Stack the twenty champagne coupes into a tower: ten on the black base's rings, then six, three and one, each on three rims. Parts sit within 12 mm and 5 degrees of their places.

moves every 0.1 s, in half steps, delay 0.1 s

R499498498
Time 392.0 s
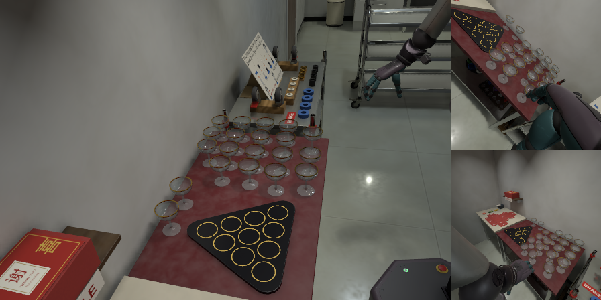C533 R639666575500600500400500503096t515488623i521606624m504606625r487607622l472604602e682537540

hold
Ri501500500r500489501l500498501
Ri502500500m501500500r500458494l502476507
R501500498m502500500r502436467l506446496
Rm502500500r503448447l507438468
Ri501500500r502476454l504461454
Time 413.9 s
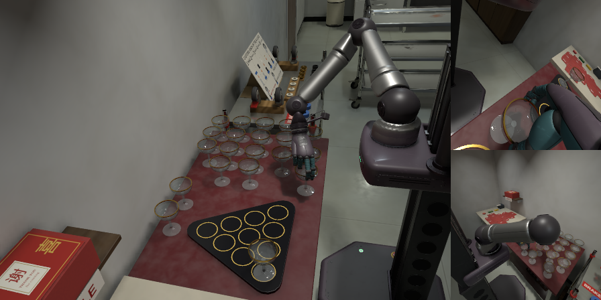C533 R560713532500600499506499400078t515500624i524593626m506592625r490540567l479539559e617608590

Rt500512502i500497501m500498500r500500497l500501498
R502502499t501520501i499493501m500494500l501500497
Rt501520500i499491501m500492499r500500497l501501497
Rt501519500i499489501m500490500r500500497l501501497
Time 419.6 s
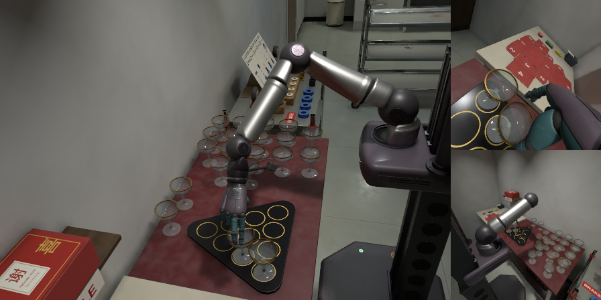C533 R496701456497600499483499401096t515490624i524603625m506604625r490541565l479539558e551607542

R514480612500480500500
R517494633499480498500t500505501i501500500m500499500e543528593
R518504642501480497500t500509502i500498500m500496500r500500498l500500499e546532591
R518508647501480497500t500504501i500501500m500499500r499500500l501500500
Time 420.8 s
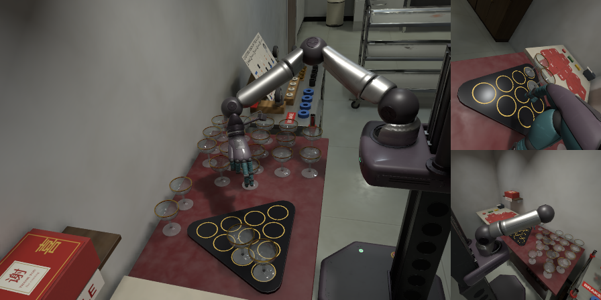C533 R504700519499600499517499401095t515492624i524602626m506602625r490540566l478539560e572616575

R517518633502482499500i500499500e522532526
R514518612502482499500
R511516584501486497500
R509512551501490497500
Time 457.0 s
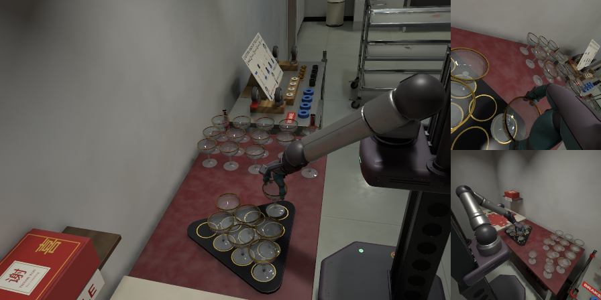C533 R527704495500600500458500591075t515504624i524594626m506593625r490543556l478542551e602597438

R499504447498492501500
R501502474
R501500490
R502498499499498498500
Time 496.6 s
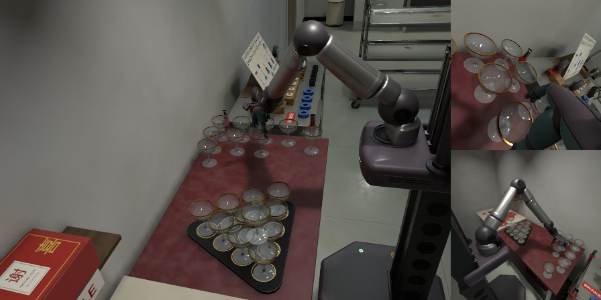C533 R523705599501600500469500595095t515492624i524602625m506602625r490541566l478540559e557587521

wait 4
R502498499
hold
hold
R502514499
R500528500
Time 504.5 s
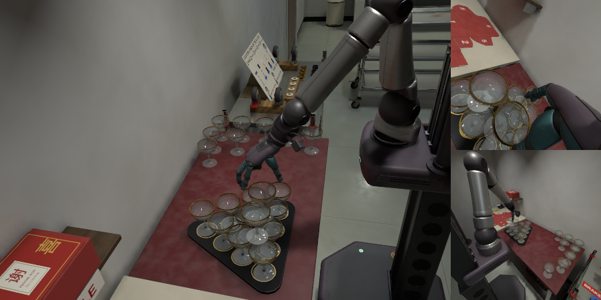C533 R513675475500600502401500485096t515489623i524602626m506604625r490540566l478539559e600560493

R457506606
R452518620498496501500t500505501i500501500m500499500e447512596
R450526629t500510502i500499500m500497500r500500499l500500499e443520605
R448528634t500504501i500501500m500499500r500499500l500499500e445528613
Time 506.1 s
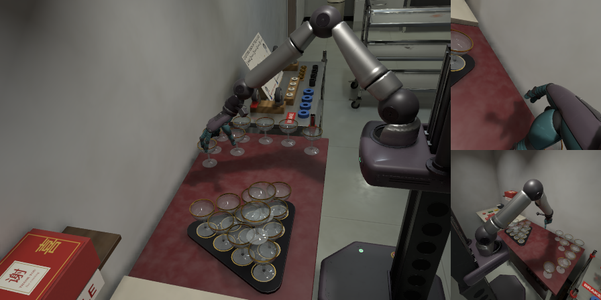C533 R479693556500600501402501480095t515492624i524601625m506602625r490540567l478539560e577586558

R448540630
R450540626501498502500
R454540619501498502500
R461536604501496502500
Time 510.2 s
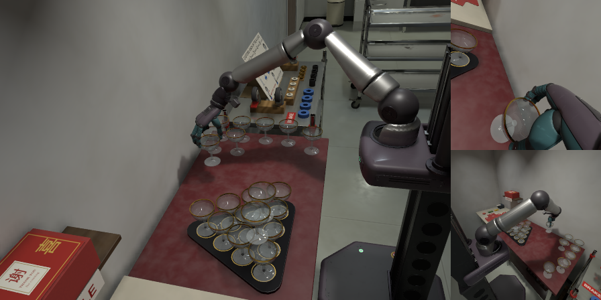C533 R472689558500600500410500456076t515502625i524593626m506592625r491541557l479540552e573598566

R531464362500476500500
R530466360498476501500m501489499r500502499l500501500
R532470359497476499500
R532472359500476500500
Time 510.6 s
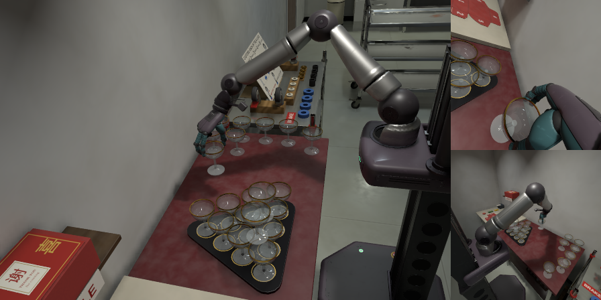C533 R476683535500600500417500444076t515502625i524592626m506592625r490543556l478542551e575590560

R532474356500476500500
R532478356500476500500
R533480358500476500500
R532482359499476498500
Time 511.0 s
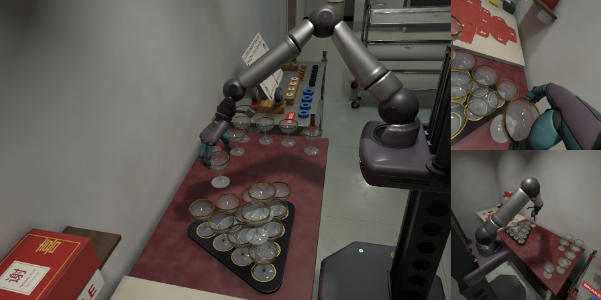C533 R481679511500600500426500433076t515502625i524592626m506592625r490543556l478542551e574584552

R532486359497476499500
R532488359498476501500
R531492362498476501500
R531496366500476500500
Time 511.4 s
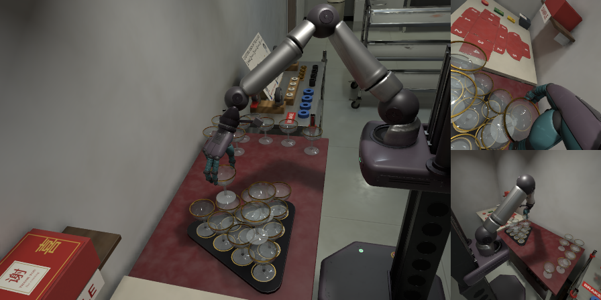C533 R486677488500600500436500423076t515502625i524592626m506592625r490543556l478542551e571582544

R527502387500478500500
R519508417500482500500
R513508451498488501500
hold
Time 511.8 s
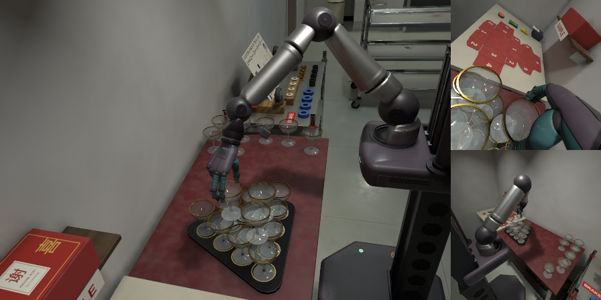C533 R489678471500600500445500417076t515502625i524592626m506592625r490543556l478542551e567582536

R505500493
R503498498500498500500t502520500
hold
hold
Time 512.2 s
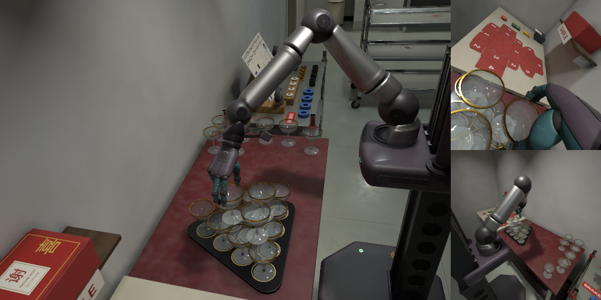C533 R490679468500600500447500415076t515502625i524592626m506592625r490543556l478542551e566583536

R509502499
R512508497499500503500
R517516497
R516520495
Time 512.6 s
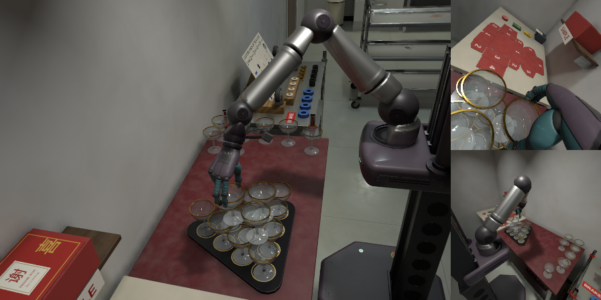C533 R491680467500600500448500415076t516502625i524592626m506592625r490543556l478542551e565583536

R511518498
R506516499t500515500i499491500m500492499
Rt500505500i499497500m500497500
R503502501t500499500i500501500m500501500
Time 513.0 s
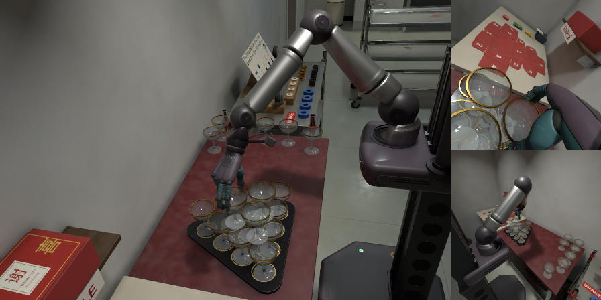C533 R492683467499600500448499415076t516501625i524592626m506592625r490543556l478542551e565583536

Rt500497500i500504500m500504500
Rt500496500i500505500m500505500
Rt500490499i499507500m500512500r500498503l501498502
Rm500509500r500496505l500499503
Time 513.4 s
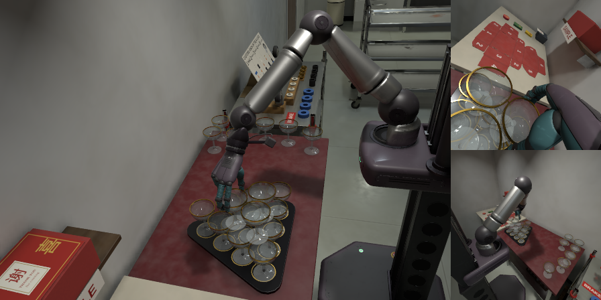C533 R492683467499600500448499415085t516497625i524597625m506596625r490543556l478542551e565584536

Rt499494499i500504500r500499505l501498506
Ri500503500r500499503l500499503
Rr500500502l501498503
R504498502r500500502l501499503
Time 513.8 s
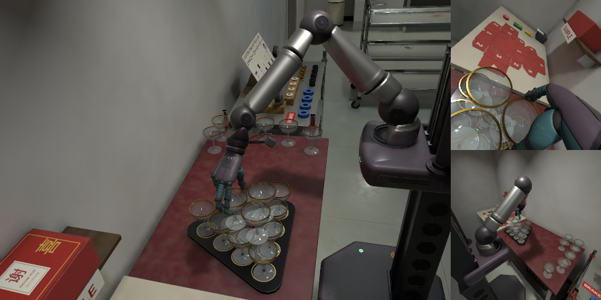C533 R492683467499600500448499415096t515489623i524603625m506604625r490541561l478540556e565584536

Rr500500502
R505498504r500500502l500500502
Rr500500502
Rr500500502
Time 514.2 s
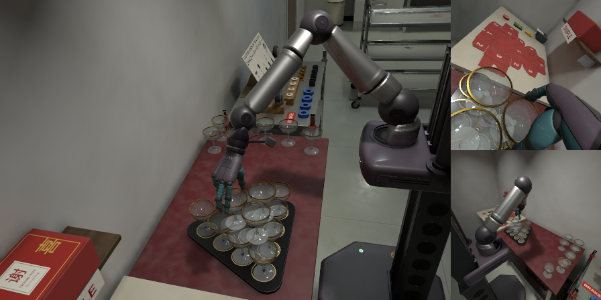C533 R492683467499600500448499415096t515489623i524602626m506604625r490541564l479539559e565583536

Rr500500502
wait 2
R503484501
R503468501
R503442505
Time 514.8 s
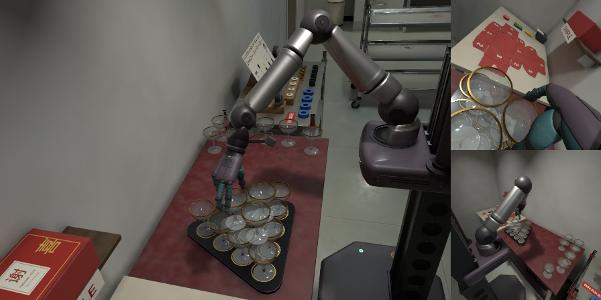C533 R493682467499600500448499415096t515489623i524602626m506604625r490540566l479539559e565583536

R504424511
R514428531
R522446554
R537476587
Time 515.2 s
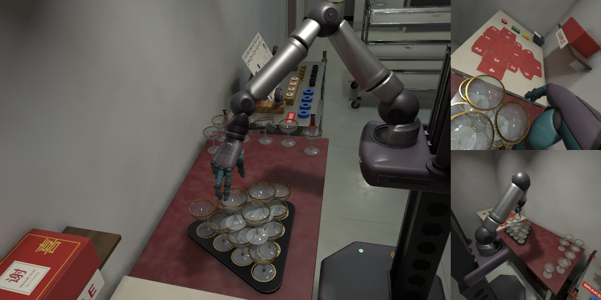C533 R493672470499600500448499415096t515489623i524602626m506604625r490540566l479539559e570579536

R547498609t500503501i500499500m500497500
R556514625t500504501m500498500
R560522627t500502501m500498500
R563526628t500507501m500498500r500500499
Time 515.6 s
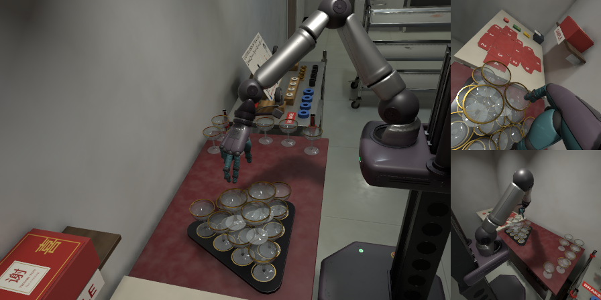C533 R501671487499600500448499415093t515492624i523598627m506602625r490540566l479539559e580576546

R564528627t500499500i501506498m500499500r500499500
R565530624r500499500
R567530623r500500501
R569532622t500499500
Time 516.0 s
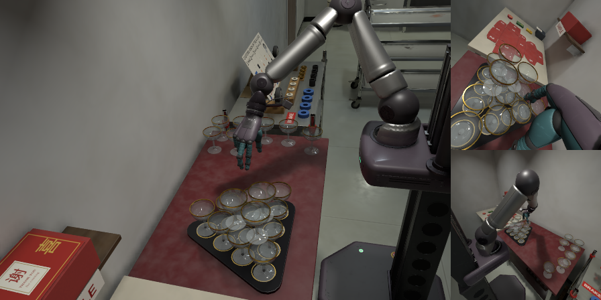C533 R511676508499600499448499415092t515493625i524598627m506601625r490540566l479539559e591577559

R570532621
R572532620
R574534616
R576532615
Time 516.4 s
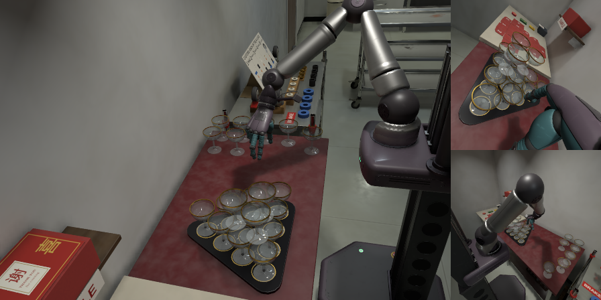C533 R522681528499600499448499415093t515492624i524599626m506601625r490540566l479539559e604581568

R578534614
R580532613
R581534612
R582534610502500499500
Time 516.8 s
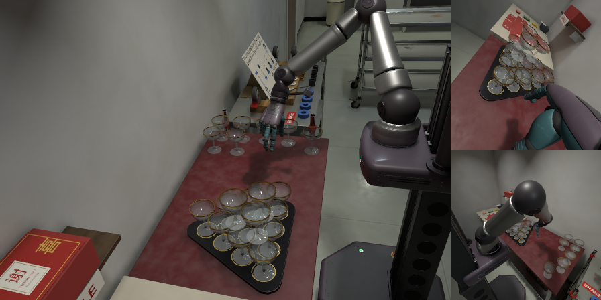C533 R535687547499600499448499415093t515492624i524599626m506601625r490540566l479539559e617585575

R584534609
R587534607
R589534606i500504499
R591534605
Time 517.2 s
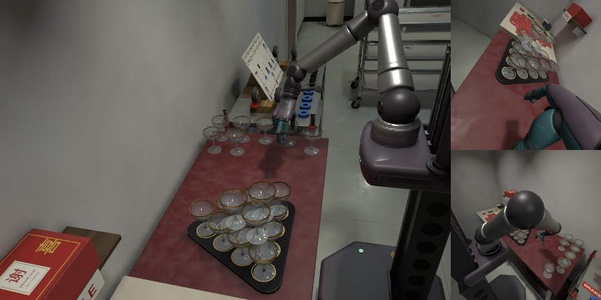C533 R548693565499600500448499415093t515492624i524599626m506601625r490540566l479539559e629589579

R590534603i500503499
R594536603
R595536600
R592536595
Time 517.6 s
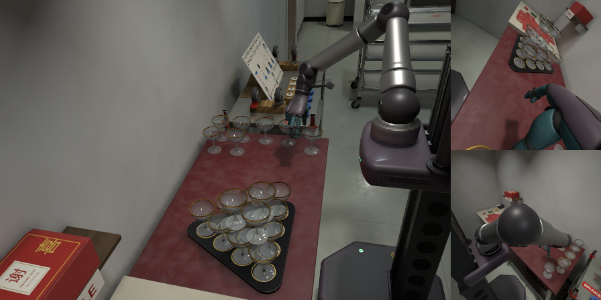C533 R563699583499600500448499415094t515492624i524602625m506601625r490540566l479539559e640594581

R584532585501500497500
R568528565
R548520544
R527512523
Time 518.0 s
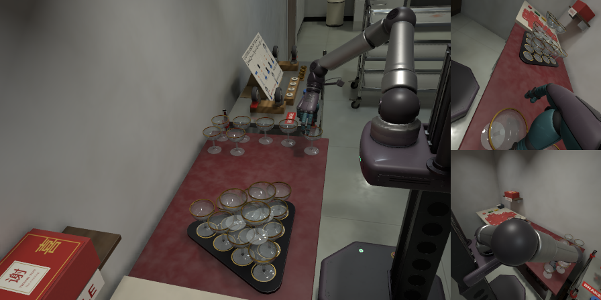C533 R576704596500600499448499415094t515492624i524602625m506601625r490540566l479539559e647600583

hold
hold
hold
hold
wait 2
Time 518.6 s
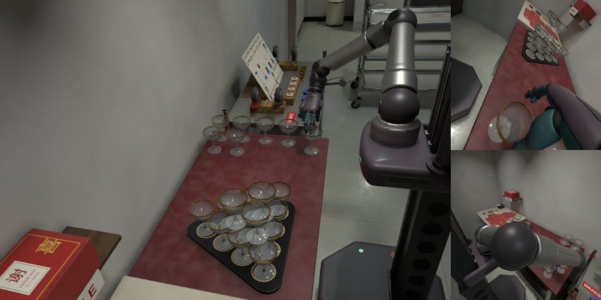C533 R579705598500600500448500415094t515492624i524602625m506601625r490540566l479539559e648601583

R497500495
hold
hold
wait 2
R501514497
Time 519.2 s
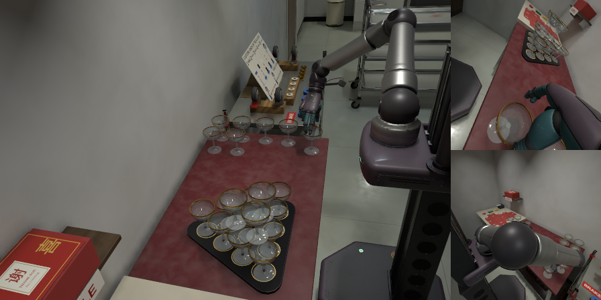C533 R578705598500600500448500415094t515492624i524602625m506601625r490540566l479539559e647601583

R501528497
R501538497
R501538497t500505500i500494500m500494500
R499530498t500511500i500488500m500488500
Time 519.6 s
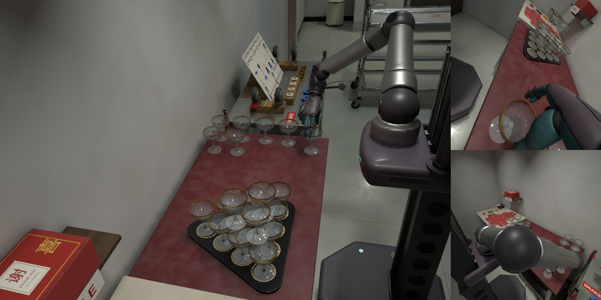C533 R578710598500600500448500415094t515492624i524602625m506601625r490540566l479539559e647604585

R499520498t500511500i500489500m500488500
R500510500t500510500i500490500m500489500
Rt500503501i500501500m500499500r500500499
Rt500511502i499497501m500496500r500500497l500501498
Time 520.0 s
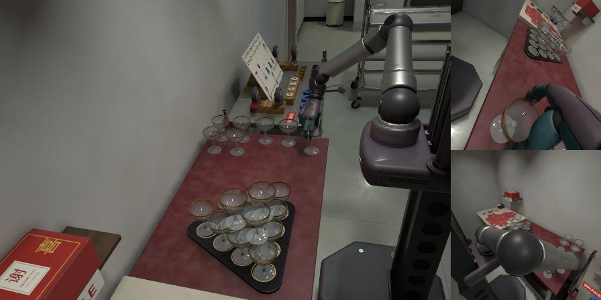C533 R578713598500600500448500415078t515499624i524592625m506592625r490540566l479539559e647606586

Rt501520501i499494501m500493499l501500497
Rt501521501i499491501m500491500r500500497l501501497
Rt501520500i499490500m500490499r500500497l501501498
R500494496i499489500m500489499r500500497l501501498
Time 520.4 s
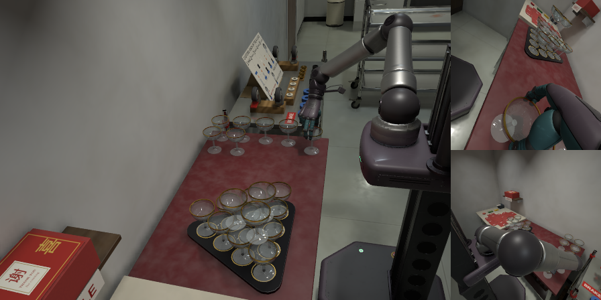C533 R578713598500600500448500415076t515502625i524593626m506593625r490540563l479539556e647606586

R499482494500502500500r500500497l500500498
R484466481500504500500r500500497l500500498
R463450464500508500500
R440444440500512500500i499490501r500501497l500501498
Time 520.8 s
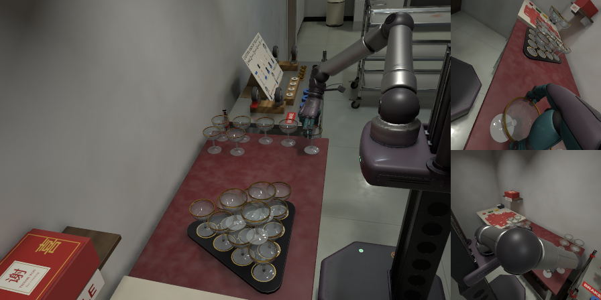C533 R577710597500600500446500416075t515502625i524592625m506592625r490540560l479540554e647605585

R420444422500516500500e476452479
R412448408500518500500
R407450404501520502500t500519500r499501499l500501499
R408454401501520502500
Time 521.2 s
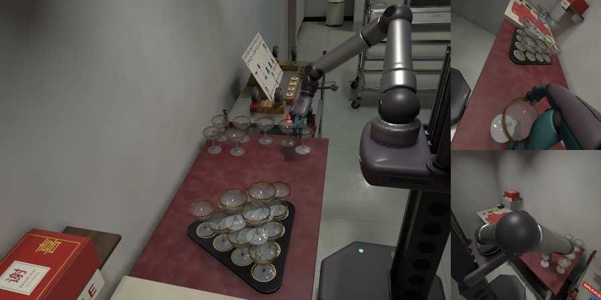C533 R564702585500600500439500421075t515502625i524592626m506592625r491541557l479541552e643597582

R409456398500520500500
R409458395500520500500r500501499
R411458394500520500500
R414460392499520503500
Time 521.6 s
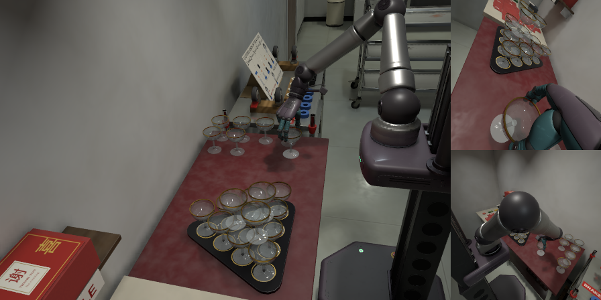C533 R549695568501600500431501428075t515502625i524592626m506592625r490542557l478542551e634589578

R416462391499520503500
R418464390499520503500
R418464390500520500500
R419464388500520500500
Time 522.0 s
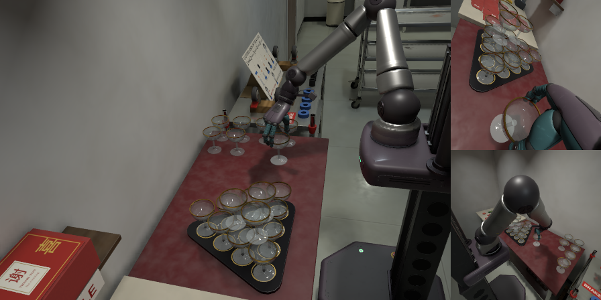C533 R535689551500600500423500437075t515502625i524592626m506592625r490542556l478542551e623581573

R422464386500520500500
R424464385501520502500
R427466383499520503500
R429468382499520503500
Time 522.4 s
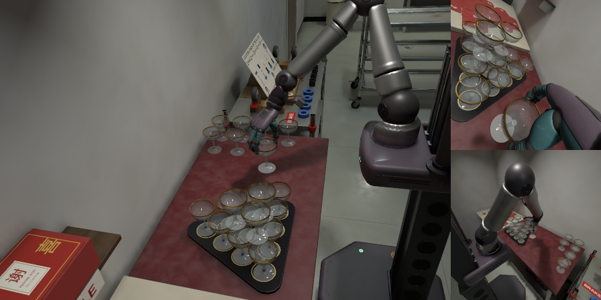C533 R521683532501600500416501446075t515502625i524592626m506592625r490542556l478542551e609574562

R429470382498520501500
R431472381500520500500
R432474380500518500500
R436480382501518502500
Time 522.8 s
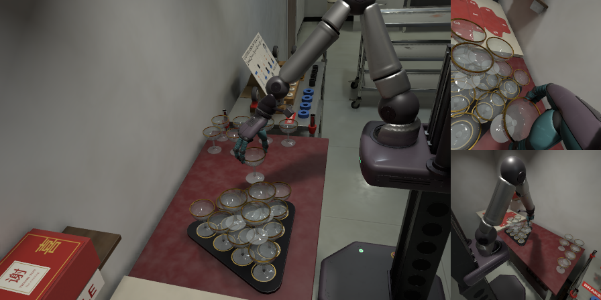C533 R510679513501600500410501456075t515502625i524592626m506592625r490542556l478542551e597567546

R440486385501518502500
R451496399501518502500
R466506425499514503500
R480510454499510503500
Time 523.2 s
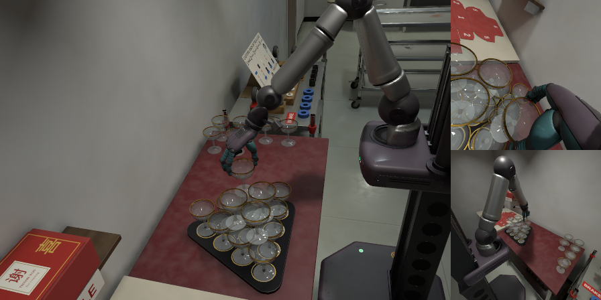C533 R500677495501600500406501465075t515502625i524592626m506592625r490542556l478542551e587565525

R492510479
hold
hold
hold
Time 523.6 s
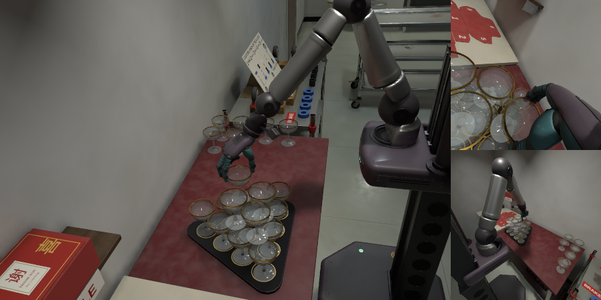C533 R498679491500600500405500468075t515502625i524592626m506592625r490542556l478542551e584565518

hold
hold
R504498502
R506498506
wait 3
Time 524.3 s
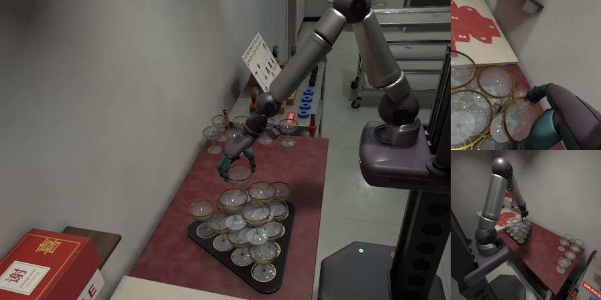C533 R498679491500600500405500468075t515502625i524592626m506592625r490542556l478542551e584565519

hold
R506502494
R508508491
R509516488
R507522489
R505522493501500502500
